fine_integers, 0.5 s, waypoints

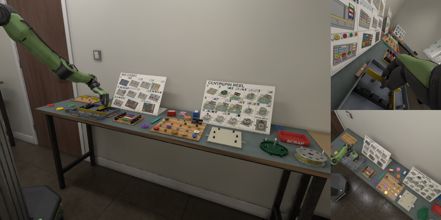R 285 -576 57, -19 -6 -98, -59 -79 16, 0, tips 15 39 124, 24 52 126, 6 54 125, -10 43 56. Base. Camera -1020 -708 455, 92 -23 -32, -23 -97 3
28489,-57563,5716,28568,-9669,-2517,0,1502,3928,12386,2413,5243,12559,647,5351,12503,-1010,4318,5622,0,0,0

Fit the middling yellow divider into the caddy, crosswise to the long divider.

28516,-57704,4773,28675,-9725,-2473,0,1658,4913,12052,2301,4736,12352,609,4967,12324,-1006,4236,5675,2,0,0
